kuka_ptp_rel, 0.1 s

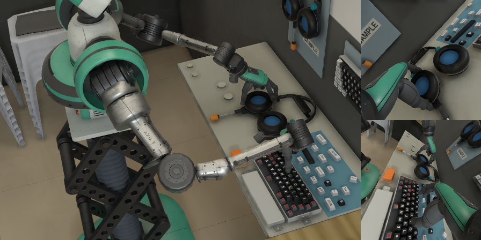R joints 25 54 -11 84 89 -85 -68, 464 -367 86, 0 0 -100, 34 94 0, 68, tips 15 5 124, 24 89 126, 6 88 125, -10 40 66, -22 39 60. L joints 48 18 -65 92 20 -71 50, 513 -40 39, 2 -2 -100, -97 25 -3, 94, tips 14 7 124, 24 -102 125, 7 -102 126, -10 -43 56, -22 -42 51. Torso joints 327. Base. Camera -58 -1369 1249, 16 73 -66, 95 -29 -9

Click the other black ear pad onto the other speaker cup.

R: GRIP(67.9)
L: GRIP(94.7)
L: SET_middle({middle_x 0.0, middle_y -1.1, middle_z 0.0})
